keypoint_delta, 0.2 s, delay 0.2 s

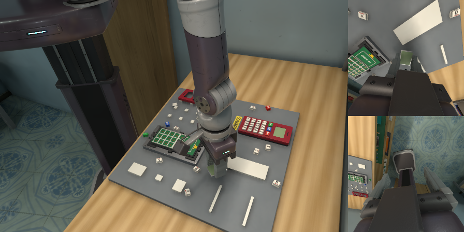R -501 286 377, 0 100 0, -100 0 1, 94. L 42 519 375, 1 100 0, 35 0 -94, 31. Base. Camera 572, -8 67 74, 99 12 0

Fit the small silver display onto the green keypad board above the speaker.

R499500500501500500501500500 L445500578517500522477499480 B500500500
